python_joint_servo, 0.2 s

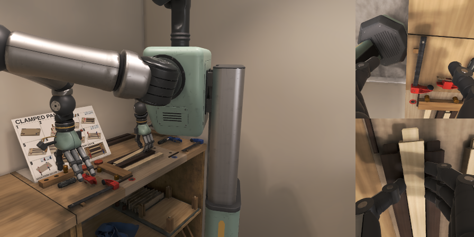R joints 86 81 -113 117 -69 -13 -31, 345 -433 898, -5 -3 -100, -91 41 3, 22, tips 0 -20 144, 23 20 147, 0 20 147, -23 20 147. L joints 107 35 -114 127 -71 3 -25, 407 150 1023, 0 1 -100, 91 -41 0, 99, tips 0 59 145, 23 -102 129, 0 -58 146, -23 -102 129. Torso joints 832. Base. Camera -119 852 1413, 20 -95 -24, -98 -21 1
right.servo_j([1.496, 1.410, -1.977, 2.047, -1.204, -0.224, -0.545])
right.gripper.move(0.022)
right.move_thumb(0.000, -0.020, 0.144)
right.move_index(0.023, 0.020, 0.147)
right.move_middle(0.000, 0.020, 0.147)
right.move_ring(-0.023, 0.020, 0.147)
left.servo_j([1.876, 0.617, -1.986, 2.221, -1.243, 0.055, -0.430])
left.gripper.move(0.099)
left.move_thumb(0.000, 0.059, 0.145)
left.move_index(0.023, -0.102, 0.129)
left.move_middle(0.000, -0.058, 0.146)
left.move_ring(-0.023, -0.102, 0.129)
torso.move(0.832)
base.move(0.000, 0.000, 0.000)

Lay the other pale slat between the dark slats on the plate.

right.servo_j([1.490, 1.391, -1.974, 2.048, -1.199, -0.225, -0.527])
right.gripper.move(0.007)
right.move_thumb(0.000, 0.001, 0.135)
right.move_index(0.023, 0.006, 0.142)
right.move_middle(0.000, 0.005, 0.142)
right.move_ring(-0.023, 0.006, 0.141)
left.servo_j([1.875, 0.617, -1.986, 2.220, -1.242, 0.056, -0.432])
left.gripper.move(0.100)
